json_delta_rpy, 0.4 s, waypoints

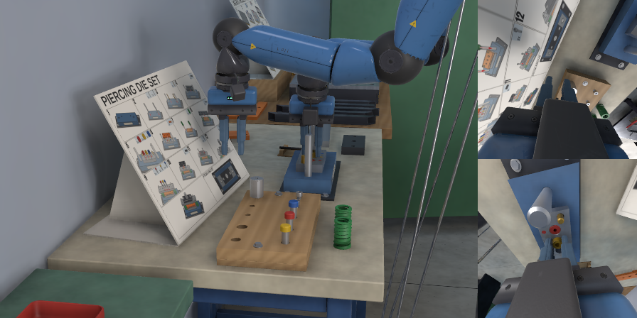R 306 -153 72, -4 -15 -99, 96 -28 0, 19. L 497 -16 120, 0 0 -100, -99 16 0, 22. Base. Camera 630 1392 513, -10 -95 -28, -99 10 -1

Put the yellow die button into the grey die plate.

{"right": {"position": {"x": -1.2, "y": -3.0, "z": -4.2}, "rotation": {"roll": 8.6, "pitch": -2.5, "yaw": -0.2}, "grip": 0.00}, "left": {"position": {"x": 0.2, "y": -0.2, "z": -0.9}, "rotation": {"roll": 0.5, "pitch": 0.2, "yaw": 0.4}}, "base": {"forward": -0.1, "left": 0.1, "turn_left": 0.0}}
